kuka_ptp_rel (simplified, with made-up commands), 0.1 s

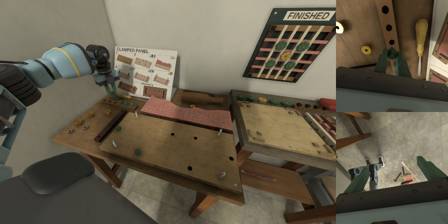R joints 157 83 -105 124 105 -103 42, 379 -399 955, 0 1 -100, 1 -100 -1, 110. L joints 135 65 -101 63 -85 92 -104, 550 581 883, 0 0 -100, 98 -21 0, 21. Torso joints 318. Base. Head 29 41. Camera 216 40 1226, 66 36 -66, 48 -88 0

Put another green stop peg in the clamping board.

L: PTP_REL {A1 0.29, A2 0.64, A3 0.64, A4 4.87, A5 0.07, A6 0.52, A7 4.29}
L: GRIP(0.0)
